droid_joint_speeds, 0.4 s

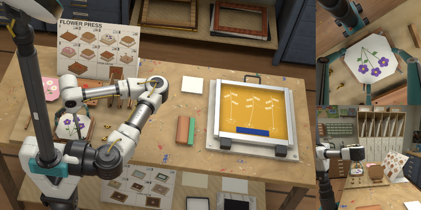R joints 97 25 -92 135 92 -88 80, 377 28 45, -1 -1 -100, 87 50 -1, 160, tips 0 -85 201, 76 45 200, -74 44 200. Torso joints 307. Base. Camera -742 -410 1695, 62 3 -78, 12 -99 6

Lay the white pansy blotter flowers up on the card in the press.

[0.00, 0.00, 0.00, 0.00, 0.01, 0.00, 0.00, 0.09, -0.005, -0.034, -0.008, 0.069, 0.036, -0.012, -0.059, 0.027, -0.010, 0.000, 0.000, 0.000, 0.000]
